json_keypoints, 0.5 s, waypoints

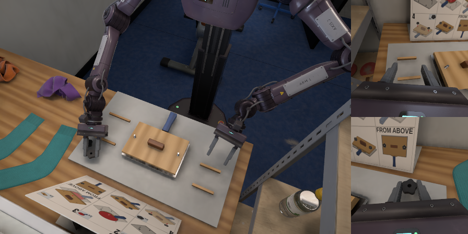R 699 -262 51, 79 29 -54, 34 -94 1, 36. L 535 212 127, 79 -13 -59, -16 -99 0, 60. Base. Camera 902 170 910, -50 -19 -84, -40 92 3
{"right": {"points": [604.3, -296.5, 115.8, 689.7, -236.1, 50.7, 708.8, -288.5, 51.1]}, "left": {"points": [439.3, 227.5, 198.2, 528.2, 172.4, 127.1, 541.1, 251.1, 127.0]}, "base": [0.0, 0.0, 0.000]}

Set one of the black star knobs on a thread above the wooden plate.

{"right": {"points": [585.5, -251.3, 178.9, 674.1, -202.4, 113.7, 682.1, -220.7, 113.8]}, "left": {"points": [439.3, 227.6, 198.1, 528.2, 172.5, 127.1, 541.1, 251.2, 126.9]}, "base": [0.1, -0.2, 0.000]}
